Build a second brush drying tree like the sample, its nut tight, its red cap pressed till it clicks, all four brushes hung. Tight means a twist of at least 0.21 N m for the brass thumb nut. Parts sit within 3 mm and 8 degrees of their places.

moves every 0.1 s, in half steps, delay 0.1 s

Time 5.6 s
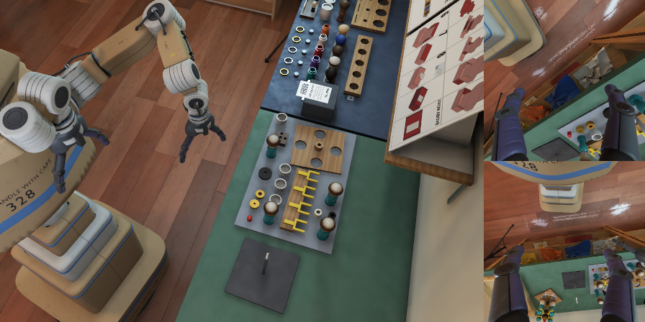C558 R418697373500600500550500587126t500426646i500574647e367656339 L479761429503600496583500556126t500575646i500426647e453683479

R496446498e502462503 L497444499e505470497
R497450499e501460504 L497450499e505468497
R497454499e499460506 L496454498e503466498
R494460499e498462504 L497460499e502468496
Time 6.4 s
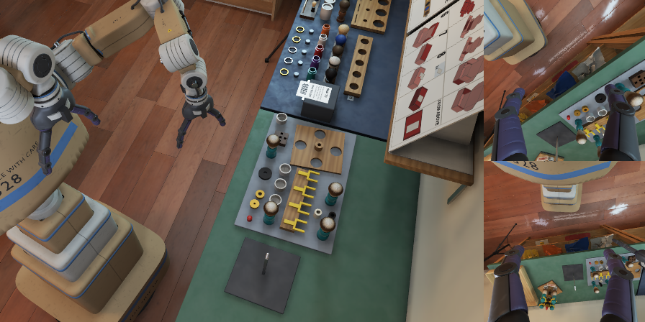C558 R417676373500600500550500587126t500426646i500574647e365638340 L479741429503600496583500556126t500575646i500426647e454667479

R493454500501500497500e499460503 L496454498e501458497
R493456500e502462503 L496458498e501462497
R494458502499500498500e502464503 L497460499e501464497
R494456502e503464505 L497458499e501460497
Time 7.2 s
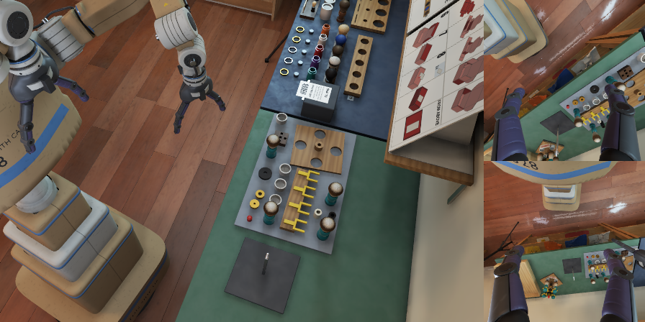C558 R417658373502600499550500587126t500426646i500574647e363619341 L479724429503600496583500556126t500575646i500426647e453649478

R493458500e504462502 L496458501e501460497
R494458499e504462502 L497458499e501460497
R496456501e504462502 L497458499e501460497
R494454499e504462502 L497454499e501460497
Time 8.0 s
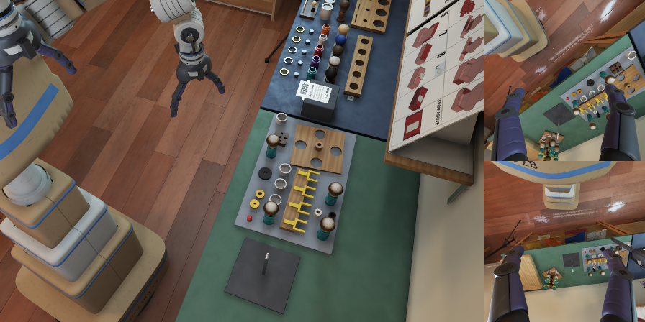C558 R416640373503600499550500587126t500426646i500574647e362600342 L479707429503600496583500556126t500575646i500426647e453631478

R494482499e506484501 L497482499e503484498
Re506496501 L497490499
hold
hold
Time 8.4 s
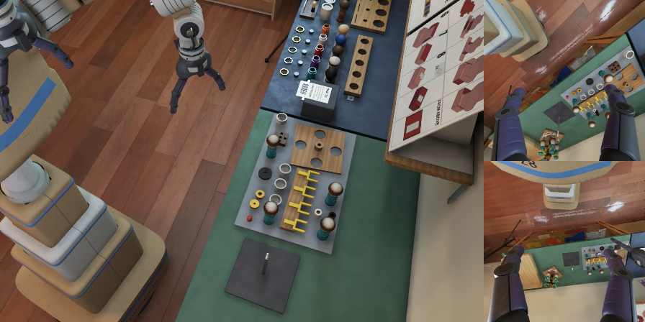C558 R416638373503600499550500587126t500426646i500574647e362597342 L479705429503600496583500556126t500575646i500426647e454629478

hold
hold
B504502497
B510504491
B517507484
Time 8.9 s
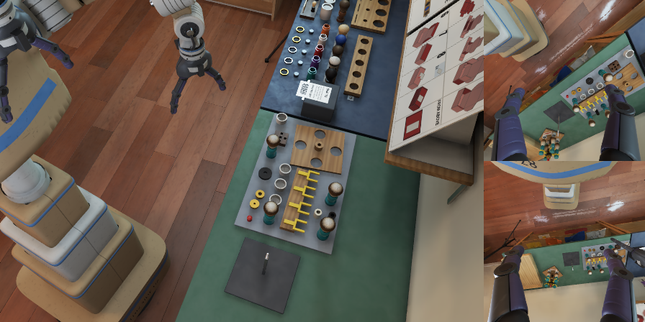C558 R417638373503600499551500586126t500426646i500574647e363597341 L481704427503600496583500555126t500575646i500426647e457629476

B524510479
B530513474
B535515469
B539516465
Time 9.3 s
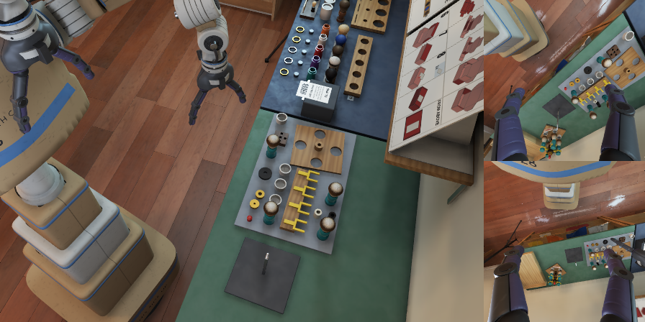C558 R429638365503600499558500582126t500426646i500574647e373597339 L497705415502600496587500549126t500575646i500426647e476629466

B541516463
B542517462
B541517463
B540516465
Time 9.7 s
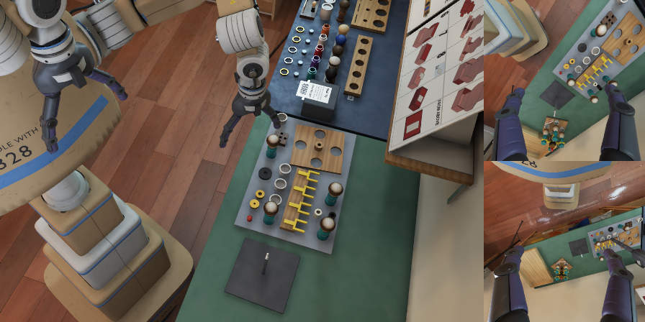C558 R445638353502600498566500575126t500426646i500574647e385597334 L518705395502600496592500539126t500575646i500426647e502629448

B539516466
B533514470
B528511475
B522509480
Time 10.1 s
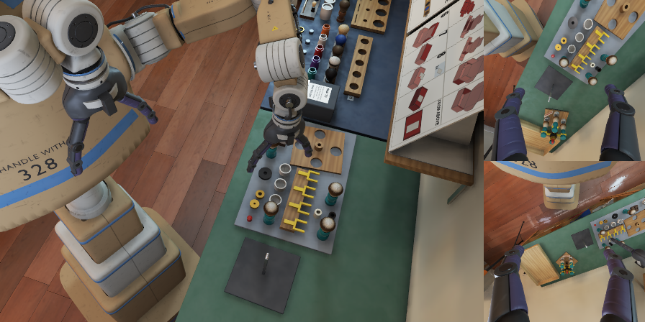C558 R457638343502600498573500568126t500426646i500574647e394597328 L533705377501600495595500530126t500575646i500426647e523629432

B516507486
B508504493
hold
hold
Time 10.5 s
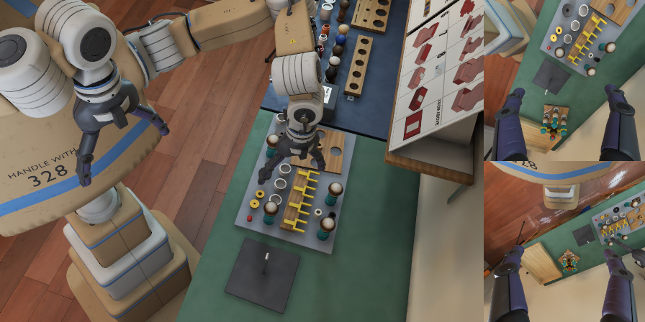C558 R460638339502600498575500566126t500426646i500574647e397596327 L537705372501600495596500527126t500575646i500426647e528629427

hold
hold
hold
hold
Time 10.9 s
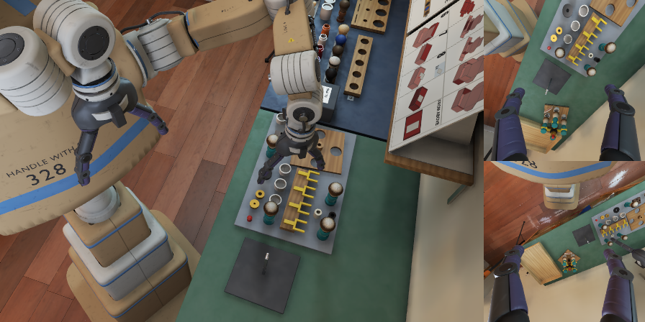C558 R460638339502600498575500566126t500426646i500574647e398597327 L537705371501600495596500527126t500575646i500426647e528629427

hold
hold
hold
hold
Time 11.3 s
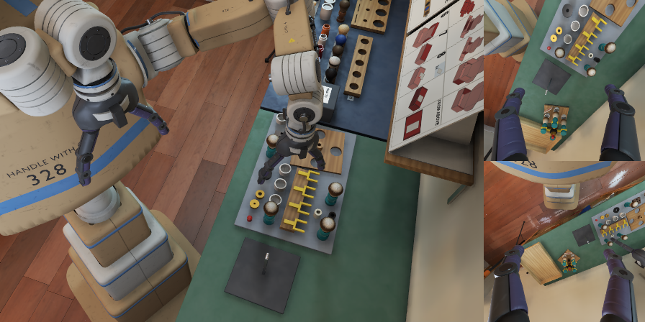C558 R459638340502600498575500566126t500426646i500574647e398597327 L537705372501600495596500527126t500575646i500426647e528629427

L507512517497500499500t500488500i500512500e500504519
L517530539494502499500e499506546
L525544560492502498500t500489500i500511500e501522567
L532554574492502498500t500493499i500510499
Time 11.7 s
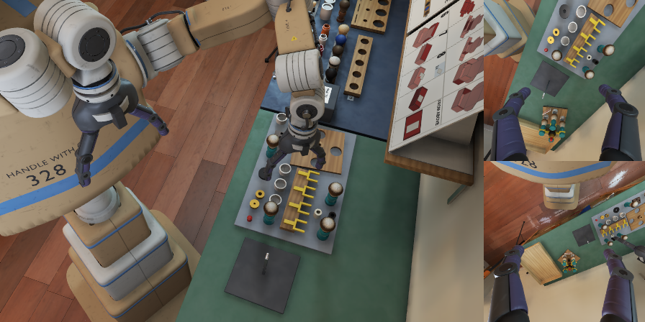C558 R459638340502600498575500566126t500426646i500574647e398597327 L542713381502600491597501526106t500561646i500439647e528631436

L536560579491502497500t500494500i500511500
L537562578491502497500t500495500i500511500
L536562577491502497500t500494500i500512500
L536562579491502497500t500493500i500512500
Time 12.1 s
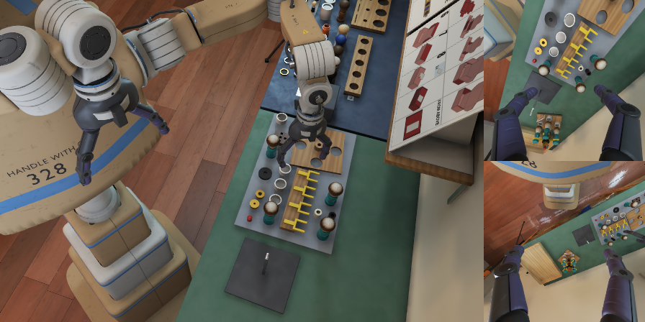C558 R459638339502600498575499566126t500426646i500574647e398597327 L551727399503599483597502524084t500554646i500453647e526645455

L537562581491502497500t500492500i500512500
L537560578489502495500t500492500i500512500
L539562580489502495500t500492500i500512500
L538562583492502496500t500492500i500505500
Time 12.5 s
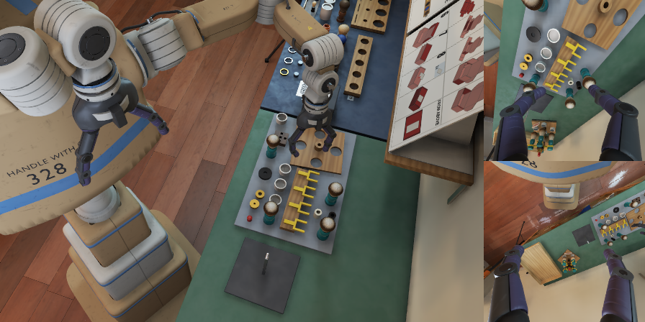C558 R459638340502600498575500566126t500426646i500574647e398597327 L559742416504597475598502522060t500544646i500467647e520658468

L537562578492502496500t500492500i500505500
L537562578489502495500t500489500i500503500e495506511
L539560580489502495500t500498499i500505499e505500497
L540558579491502494500t500488498i500521495e514502481
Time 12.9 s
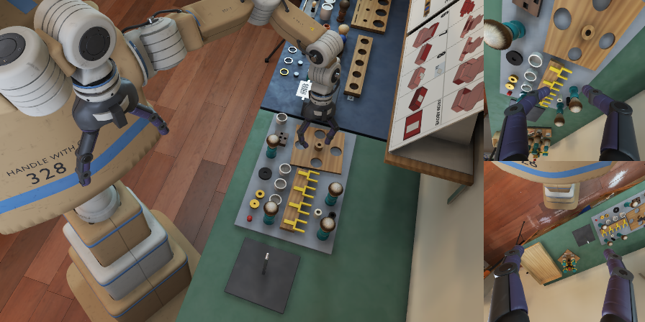C558 R459638339502600498575500566126t500426646i500574647e397596327 L567755432505595469598502520048t500535646i500470647e518660470

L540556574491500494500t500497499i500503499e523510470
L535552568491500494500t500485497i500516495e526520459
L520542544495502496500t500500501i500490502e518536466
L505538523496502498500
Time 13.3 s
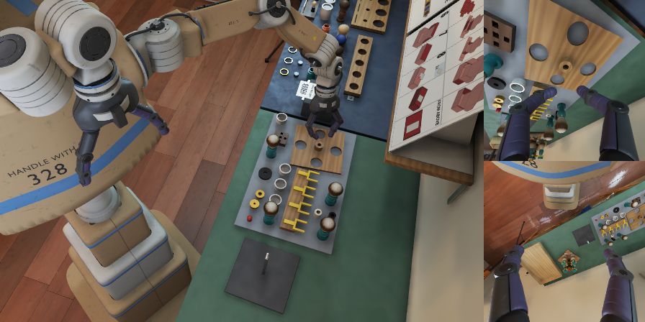C558 R460638339502600498575500566126t500426646i500574647e398597326 L575766445507593464598500519025t500524644i500483644e522664464

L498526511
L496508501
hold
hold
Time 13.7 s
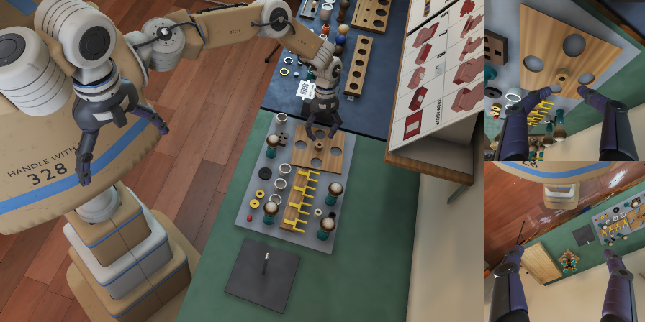C558 R459638339502600498575500566126t500426646i500574647e398597326 L575770447507593463598500519041t500529646i500471646e522667462

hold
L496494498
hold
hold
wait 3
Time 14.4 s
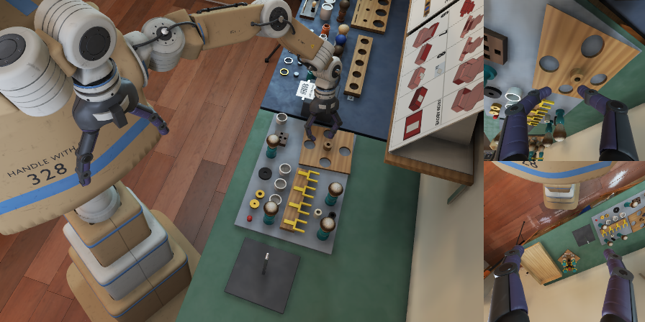C558 R459638339502600498575500566126t500426646i500574647e398597326 L575770447507593463598500519041t500529646i500471646e522667462

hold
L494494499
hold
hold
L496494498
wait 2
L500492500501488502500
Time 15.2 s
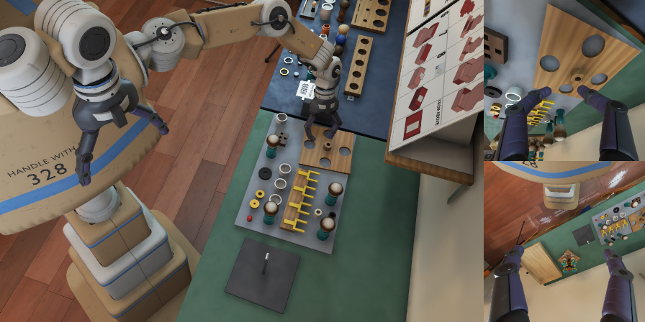C558 R459638339502600498575500566126t500426646i500574647e398597326 L575770446507593463598500519041t500529646i500471646e522667462

L504490499503474501500
L508490497503462501500
L511488498503452501500
L512486497503444501500
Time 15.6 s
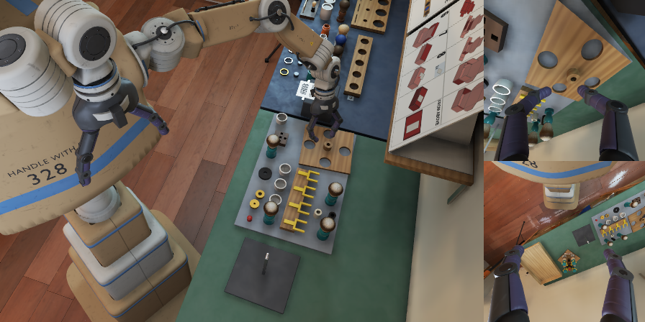C558 R459638339502600498575500566126t500426646i500574647e398597326 L578769446516593468589500545042t500529646i500471646e521665465

L513486498500440500500
L512490497499446498500
L511494498498454497500
L506504498498470497500
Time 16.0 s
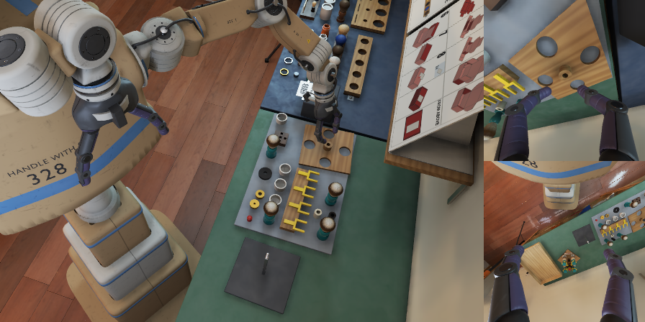C558 R459638339502600498575500566126t500426646i500574647e398597326 L581767446528593477564500577042t500529646i500471646e519663468

L502512499499486498500
L497508499500494500500
hold
hold
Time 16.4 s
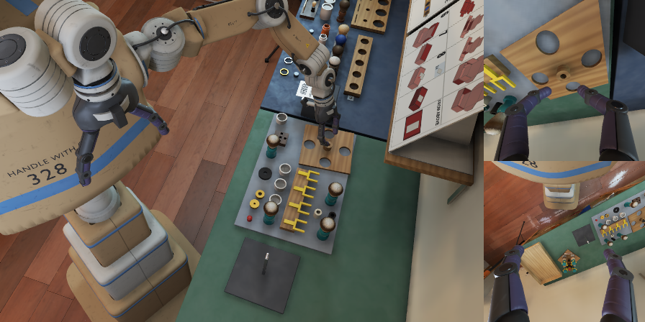C558 R460638339502600498575500566126t500426646i500574647e398597326 L582770446530593478558500581042t500529646i500471646e520664467

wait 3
L498496501
L500498500
hold
hold
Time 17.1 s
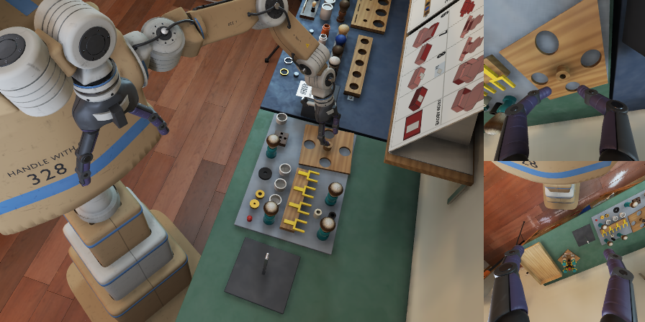C558 R459638339502600498575500566126t500426646i500574647e398597326 L582770446530593478558500581042t500529646i500471646e520664466

hold
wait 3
L494512499
L494528499499498498500
L494532499
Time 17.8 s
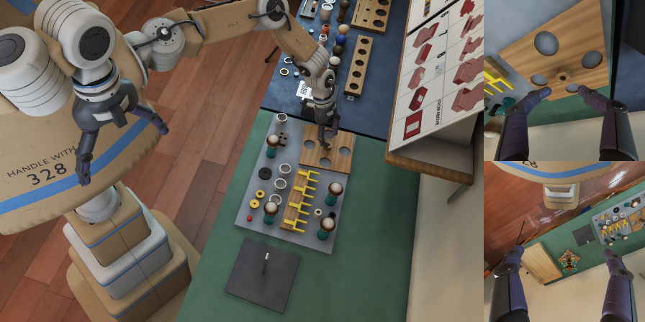C558 R459638339502600498575500566126t500426646i500574647e398597326 L582773446530593478558500582042t500529646i500471646e521666465

L494528499
L496524501
L496518501
L496508501
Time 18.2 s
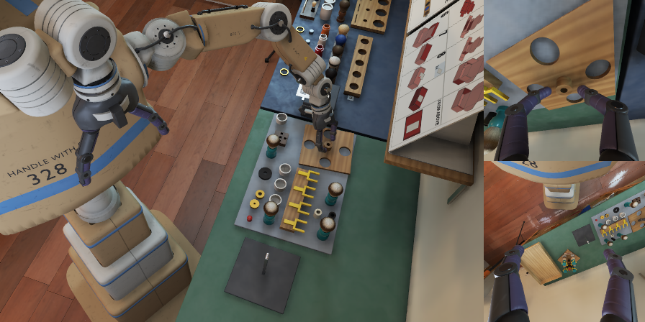C558 R459638339502600498575500566126t500426646i500574647e398597326 L582780446531593478558500582042t500529646i500471646e523670461

hold
hold
hold
Lt500495500i500504500
hold
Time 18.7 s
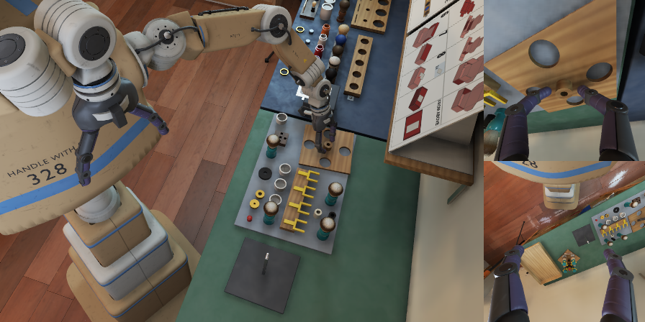C558 R459638339502600498575500566126t500426646i500574647e398597326 L582780446531593478558500582040t500528646i500472646e523670461

Lt500495500i500504500
Lt500495500i500504500
Lt500495500i500504500
Lt500495500i500504500
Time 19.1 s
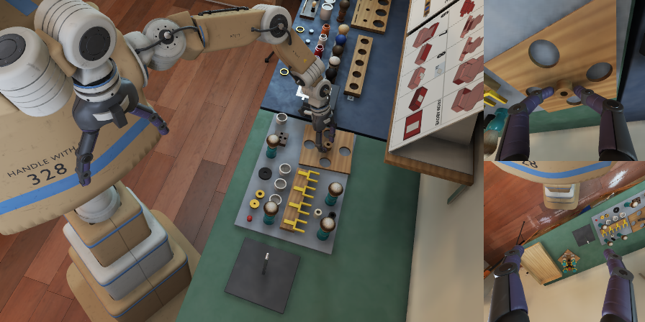C558 R459638339502600498575500566126t500426646i500574647e398597326 L582780446531593478558500582028t500521646i500477646e523670461

Lt500496500i500504500
Lt500501500i500504500
Lt500499500i500499500
Lt500494498i500507498
Lt500488496i500514495
Lt500485494i500521492
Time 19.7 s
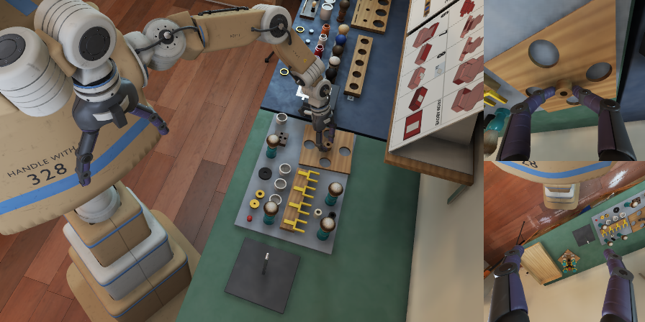C558 R459638339502600498575500566126t500426646i500574647e398597326 L582780446531593478558500582020t500518645i500481646e523670461

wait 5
L496494501
hold
L497494499
hold
L497490499
L497472499
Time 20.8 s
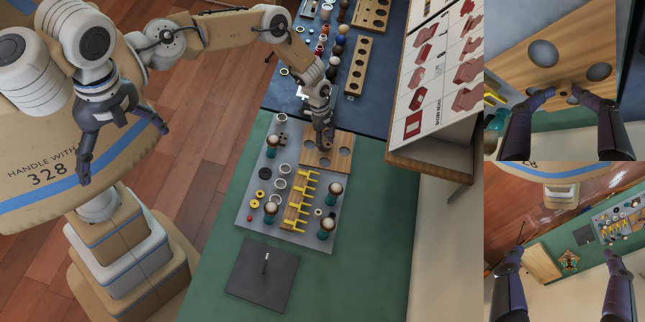C558 R459638339502600498575500566126t500426646i500574647e398597326 L582780446531593478558500582020t500518645i500481646e523670461

L496450501
L496422501
L495402496
L491394487
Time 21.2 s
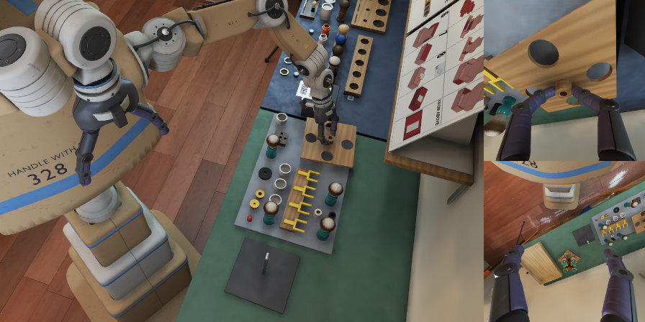C558 R459638340502600498575500566126t500426646i500574647e398597326 L581762445531592478557500582020t500517645i500481646e518661470

L482398473
L469420446499504503500
L456444423
L450464411500504500500
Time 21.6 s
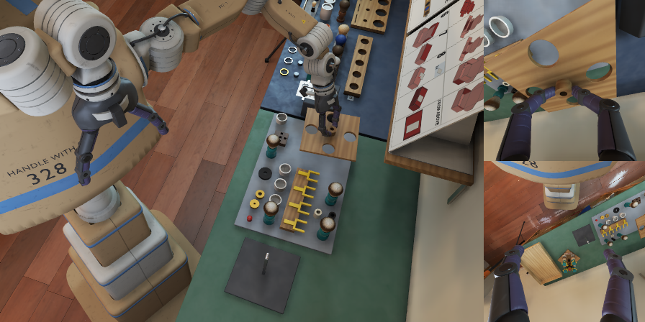C558 R459638339502600498575500566126t500426646i500574647e398597326 L576748435531593478559500581020t500517645i500481646e512657476

L447478406
L446484404498504501500
L447484406
L447482406500504500500
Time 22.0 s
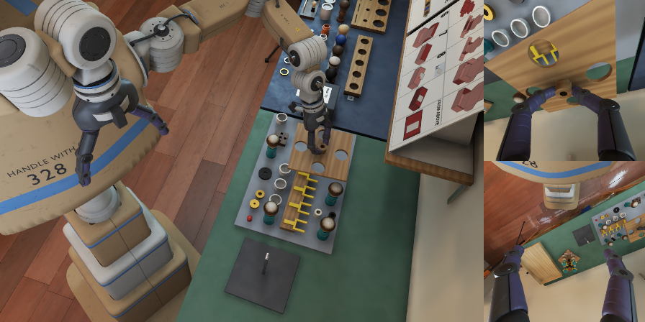C558 R459638339502600498575500566126t500426646i500574647e398597326 L565744414530592477561500580020t500517645i500481646e516658472

L444482405
L444484405498504501500
L446484404e545504430
L445482407501504502500
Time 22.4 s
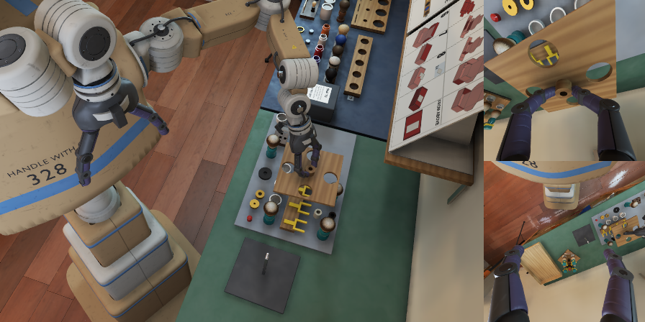C558 R459638339502600498575500566126t500426646i500574647e398597326 L554742393530592476563500578020t500517645i500481646e525660460

L446480404
L445484407500504500500
L444482405
L443482403498504501500e521486390
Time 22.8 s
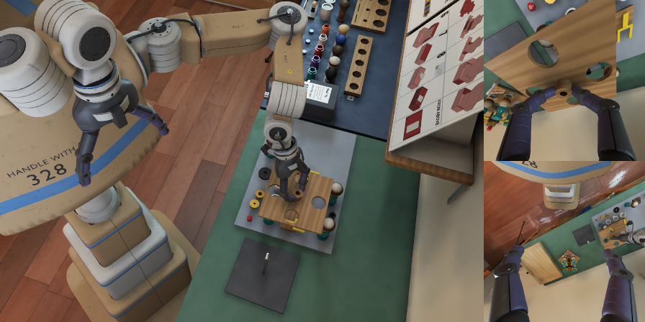C558 R459638339502600498575500566126t500426646i500574647e398597327 L541738369529593475565500576020t500517645i500481646e533660438

L445484407e511470387
L445482407500504500500e500460380
L446482408e488460383
L447482413500504500500e478464390
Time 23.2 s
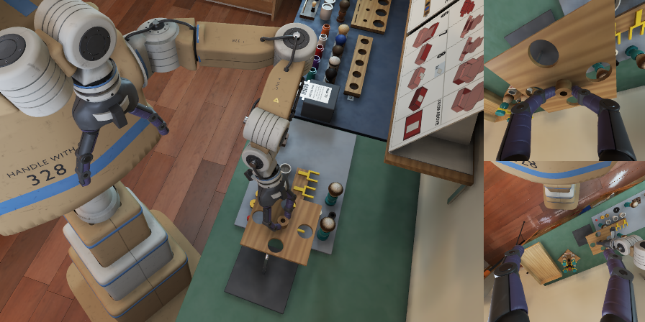C558 R459638339502600498575500566126t500426646i500574647e398596327 L531735350528593475567500575020t500517645i500481646e533652412

L454486423e473472408
L469502449e480492441
L483516478
L492512496
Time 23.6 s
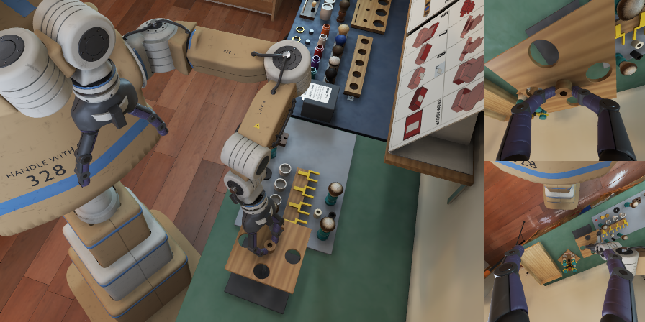C558 R459638339502600498575500566126t500426646i500574647e398597327 L525737338528593475567500574020t500517645i500481646e529649398

L496502501
hold
hold
hold
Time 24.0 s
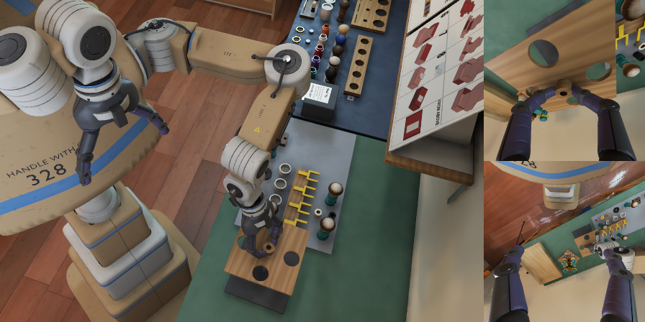C558 R459638339502600498575500566126t500426646i500574647e398597327 L525737338528593474568500574020t500517645i500481646e529650398

hold
hold
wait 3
L498498501
hold
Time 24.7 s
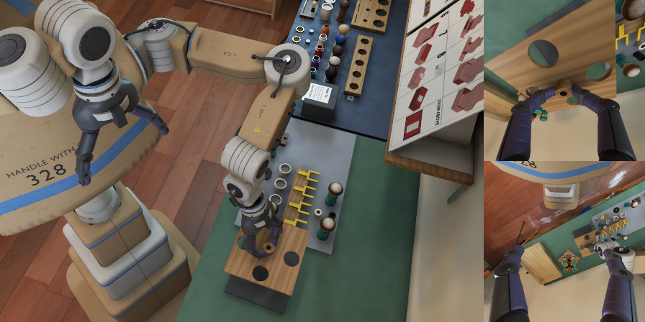C558 R459638339502600498575500566126t500426646i500574647e398597327 L525737338528593474568500574020t500517645i500481646e529650398

hold
L496496501
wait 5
L497502499500502500500
L497510499
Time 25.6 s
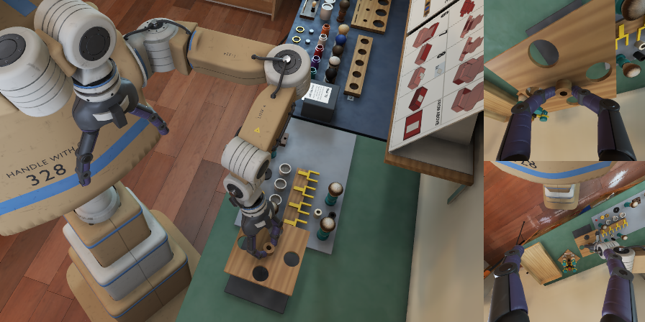C558 R459638339502600498575500566126t500426646i500574647e398597327 L525738338528593474568500573020t500517645i500481646e529650398

L497512499
L496508501
L496504501
L497504499
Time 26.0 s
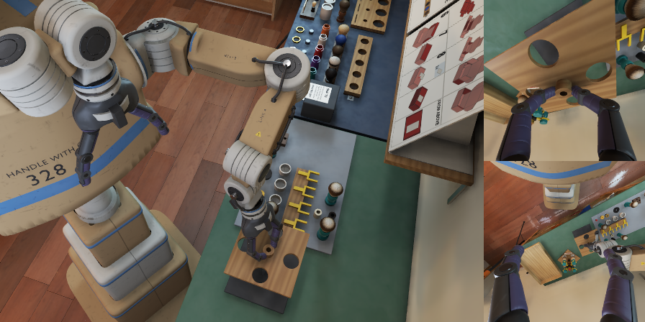C558 R459638339502600498575500566126t500426646i500574647e398597327 L525741338527593474568500573020t500517645i500481646e529652398

hold
hold
hold
hold
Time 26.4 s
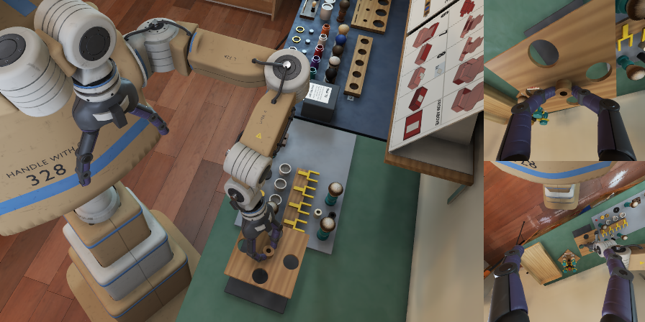C558 R459638339502600498575500566126t500426646i500574647e398597327 L525741338527593474568500573020t500517645i500481646e529653398

hold
L496496501
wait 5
L497512502
L497528502
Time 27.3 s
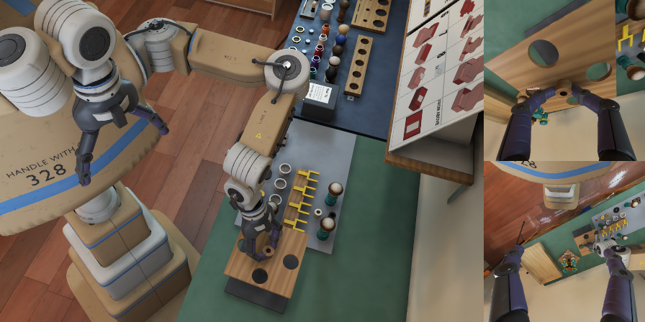C558 R459638339502600498575500566126t500426646i500574647e398597327 L525743338527593474568500573020t500517645i500481646e529654397

L497526499498500501500
L497516499
L497510502
L497508502
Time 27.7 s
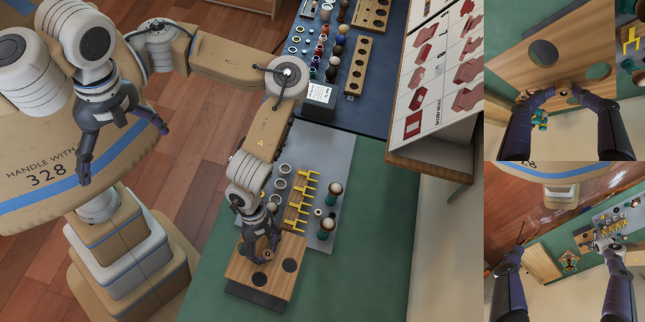C558 R459638339502600498575500566126t500426646i500574647e398597327 L525748338527593474568501573020t500517645i500481646e529657398

hold
L497498499
hold
Lt500487495i500521491
L496498501
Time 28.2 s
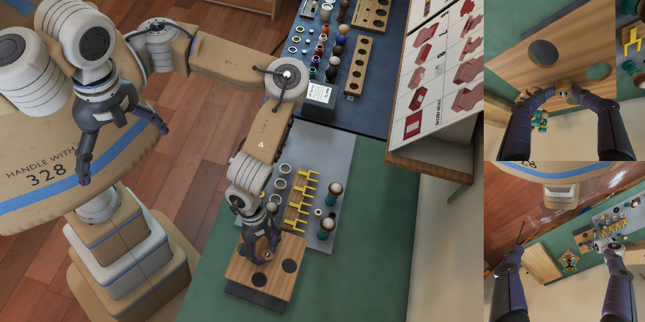C558 R459638339502600498575500566126t500426646i500574647e398597327 L525749338527593474568501573020t500517645i500481646e529658398

L496516501
L497536499
L496548501
L496552501
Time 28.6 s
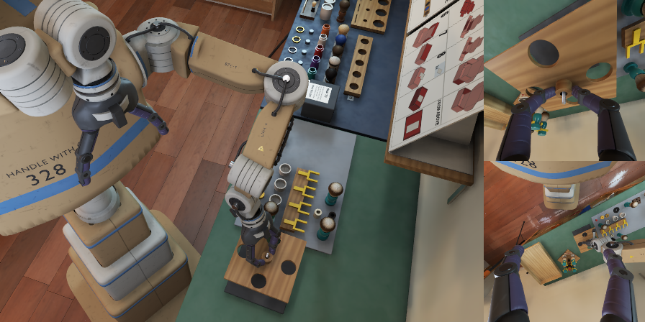C558 R459638339502600498575500566126t500426646i500574647e398597327 L525756338527593474568501573020t500518645i500481646e528663397

L497554499e493534493
L497554499e492530491
L496552501
L496552501
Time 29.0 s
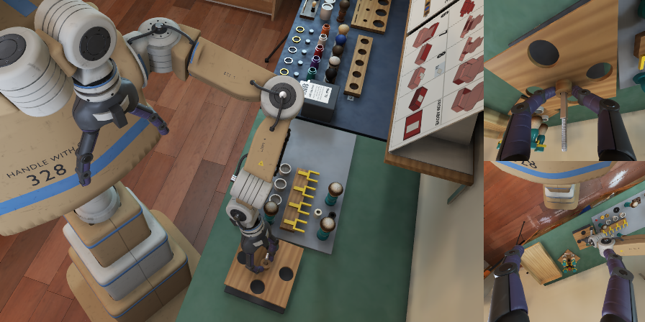C558 R459638339502600498575500566126t500426646i500574647e398597327 L525768338527593474568501573020t500518646i500481646e526670395

L497548502
L498544501
L497530499
L496516501
